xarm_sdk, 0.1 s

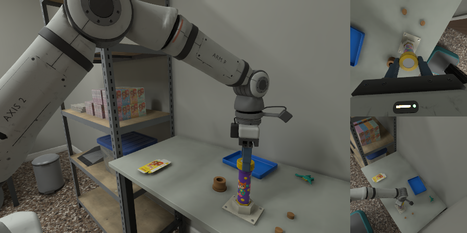R 634 -205 160, 0 1 -100, -88 -48 -1, 46. Camera 162 -423 419, 66 71 -23, 73 -69 -4
arm.set_servo_cartesian([634.4, -205.0, 160.1, -179.6, 0.1, -61.3])
arm.set_gripper_position(355)

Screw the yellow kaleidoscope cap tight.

arm.set_servo_cartesian([634.7, -204.9, 159.8, -180.3, -0.1, -88.8])
arm.set_gripper_position(308)
